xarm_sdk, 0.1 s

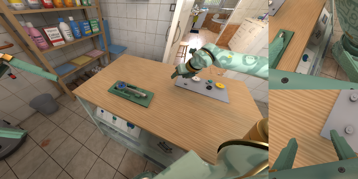R 478 -479 93, 48 -17 -86, -33 -94 1, 64. L 385 99 280, -30 -75 -59, -70 59 -40, 110. Base. Camera 194 -36 431, 63 -31 -71, -44 -90 0
right.set_servo_cartesian([478.4, -479.3, 92.8, 179.6, -30.5, -18.9])
right.set_gripper_position(491)
left.set_servo_cartesian([385.4, 99.4, 279.7, -146.3, -44.4, -155.3])
left.set_gripper_position(850)
base.move(0.0, 0.0, 0.0)

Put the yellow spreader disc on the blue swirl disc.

right.set_servo_cartesian([454.4, -530.6, 93.3, 179.5, -30.5, -22.8])
right.set_gripper_position(495)
left.set_servo_cartesian([385.4, 99.2, 279.7, -146.3, -44.3, -155.3])
base.move(0.1, 0.1, 0.0)
